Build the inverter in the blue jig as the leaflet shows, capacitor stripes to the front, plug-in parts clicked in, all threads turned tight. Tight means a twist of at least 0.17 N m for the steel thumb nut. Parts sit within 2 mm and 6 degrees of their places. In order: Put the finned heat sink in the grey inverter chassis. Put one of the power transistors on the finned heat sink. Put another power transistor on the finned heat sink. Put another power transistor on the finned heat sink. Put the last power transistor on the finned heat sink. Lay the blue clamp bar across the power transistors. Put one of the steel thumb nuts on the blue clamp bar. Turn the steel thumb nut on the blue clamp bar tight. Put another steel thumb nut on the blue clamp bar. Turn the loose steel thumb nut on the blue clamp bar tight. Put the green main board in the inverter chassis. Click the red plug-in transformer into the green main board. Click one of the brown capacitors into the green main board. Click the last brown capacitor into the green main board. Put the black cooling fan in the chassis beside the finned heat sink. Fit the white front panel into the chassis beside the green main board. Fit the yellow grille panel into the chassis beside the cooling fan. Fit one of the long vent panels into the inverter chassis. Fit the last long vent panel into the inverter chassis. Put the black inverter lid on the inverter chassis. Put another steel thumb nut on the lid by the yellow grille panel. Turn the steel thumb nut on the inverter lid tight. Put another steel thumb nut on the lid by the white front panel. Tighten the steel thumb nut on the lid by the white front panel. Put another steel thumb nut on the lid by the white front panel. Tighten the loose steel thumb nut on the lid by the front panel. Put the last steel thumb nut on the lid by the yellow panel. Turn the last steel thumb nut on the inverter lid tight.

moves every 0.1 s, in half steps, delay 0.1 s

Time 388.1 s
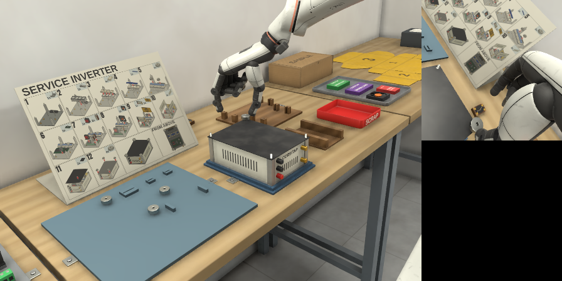C525 R514604515490599502404489527047t519520676i521613678m509562605r486557594l470555585e603512426

Rt501500500
hold
Rt500502500
R502492499t501504496i500494490
R504484501t502509488i502489480
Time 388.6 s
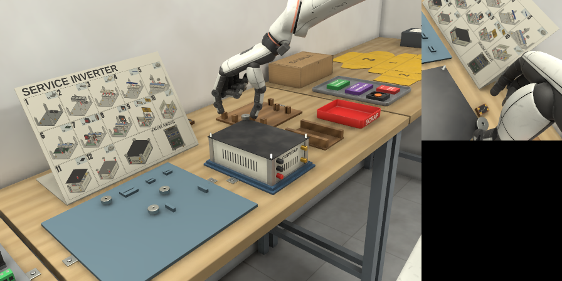C525 R514604514490599502404490527047t521519677i521613678m509562605r486557594l470555585e604511424

R507484502500490500500t502511478i502489480
R511492501499474496500t501506485i502491488
R514502498498460494500t500502492i502490497
R516510497498450494500t501505497i501494500
R518514497500450494500t501511497i500495500
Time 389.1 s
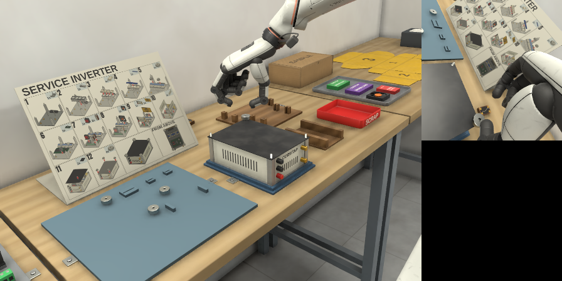C525 R516602514492600500400492505026t523531657i524595657m509562605r486557594l470555585e603513428

R516518497500454494500i500497500
R512520499498466494500t501507499
R506520498t500497499i501496499m500500499
R501516498t500498500i500499500m499500500
R501512498t500502500
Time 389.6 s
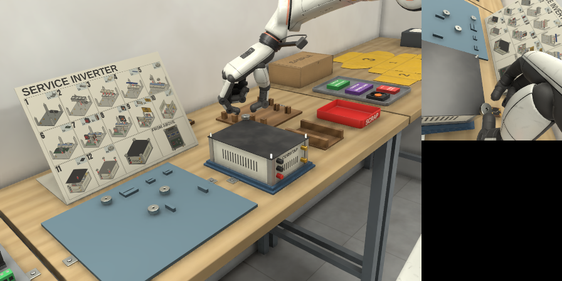C525 R519607514497600498403496476015t524540654i525590656m509562605r486557594l470555585e599519438

R502508499t500503500i500498499m500500499r500500499l500500499
R502504499i500501500m500500501r500500501l501500500
Rt500501500i500501500
R501498498r500500501l500500501
hold
Rt500505500i500495500
